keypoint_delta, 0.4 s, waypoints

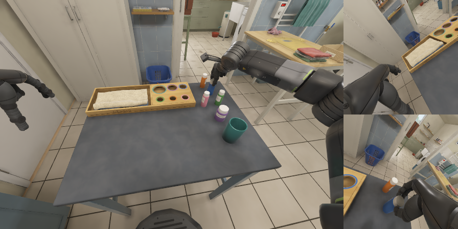R 231 365 569, 1 100 10, 16 -10 98, 24, tips 15 26 124, 24 66 125, 7 65 125, -10 41 58, -21 41 53. L -352 245 235, 0 100 0, 16 0 -99, 96, tips 15 12 123, 23 -105 124, 6 -106 126, -10 -40 66, -21 -39 60. Base. Head -9 37. Camera 447, 2 74 67, 100 -3 0

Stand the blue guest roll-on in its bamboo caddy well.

R495483501502499513497503484t501511497i499495499m499493497r500501498l500501498 L500500500t500500500i500499501m500500500r500500500l500500500 B500500500
